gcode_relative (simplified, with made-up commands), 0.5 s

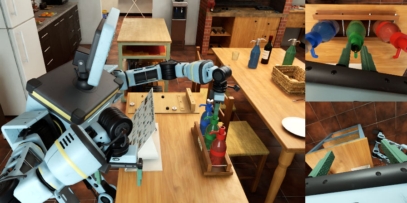R 421 -298 359, 0 -1 -100, -94 -34 0, 110. L 615 367 267, 1 1 -100, 19 -98 0, 23. Base. Camera 699 -749 941, -31 80 -50, 93 37 2

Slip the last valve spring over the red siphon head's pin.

T2 G91 G1 X-4.0 Y-3.2 Z21.1 A-0.2 B0.4 C0.0 S23.5
